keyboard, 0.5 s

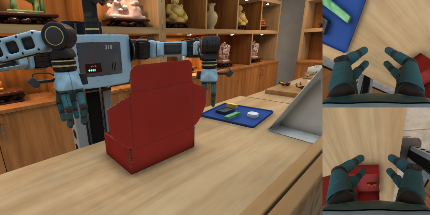R -257 191 575, 0 100 0, -60 0 80, 50, tips 18 -33 131, 19 33 131, -19 33 131, -19 -33 131. L 185 230 851, 0 100 0, -22 0 -97, 36, tips 19 26 131, 19 -26 131, -19 -26 131, -19 26 131. Base. Camera 342, -1 28 96, 100 4 0

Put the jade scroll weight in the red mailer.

L> d75 f4 w50 q38 x1
